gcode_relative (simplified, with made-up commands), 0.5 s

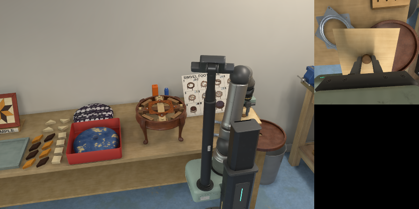R 345 -227 154, 0 1 -100, -1 -100 -1, 29. Base. Camera -1094 515 1224, 84 -11 -53, -16 -99 -5

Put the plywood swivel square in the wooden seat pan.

G91 G1 X-39.0 Y-89.0 Z-64.3 A0.0 B0.0 C0.0 S0.0
